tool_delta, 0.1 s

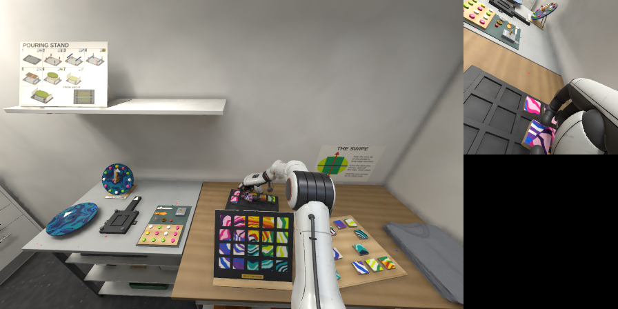R 113 723 714, -4 100 5, -90 -6 43, 22, tips 24 37 155, 25 97 157, 9 64 89, -14 61 79, -31 59 72. Base. Camera 792, 0 50 87, 100 0 0

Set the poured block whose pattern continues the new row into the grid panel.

R505528522498502481485t501510497i501491497m500500500r500500500l501500500 B500500500
